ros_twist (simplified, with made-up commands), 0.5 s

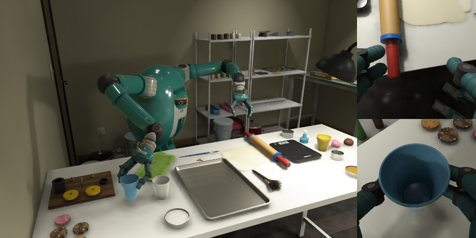R 274 -765 102, -2 -82 -57, -100 1 1, 55, tips 0 -38 146, 12 35 147, -12 33 146. L 505 38 145, 25 -55 -80, -85 -52 9, 71, tips 0 45 146, 12 -44 147, -12 -43 147. Base. Camera 818 -1475 652, -41 85 -33, 91 42 -3

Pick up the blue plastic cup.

right_twist: {linear: {x: 0.031, y: 0.072, z: 0.147}, angular: {x: 0.17, y: -0.09, z: 0.08}}
right_gripper: {position: 0.040}
right_thumb: {thumb_x: 0.000, thumb_y: 0.000, thumb_z: 0.000}
right_index: {index_x: 0.000, index_y: 0.000, index_z: 0.000}
right_middle: {middle_x: 0.000, middle_y: 0.000, middle_z: 0.000}
left_twist: {linear: {x: -0.002, y: -0.004, z: 0.072}, angular: {x: -0.32, y: 0.33, z: 0.40}}
left_gripper: {position: 0.074}
left_thumb: {thumb_x: 0.000, thumb_y: 0.000, thumb_z: 0.000}
left_index: {index_x: 0.000, index_y: 0.000, index_z: 0.000}
left_middle: {middle_x: 0.000, middle_y: 0.000, middle_z: 0.000}
cmd_vel: {linear: {x: 0.000, y: 0.000}, angular: {z: 0.000}}
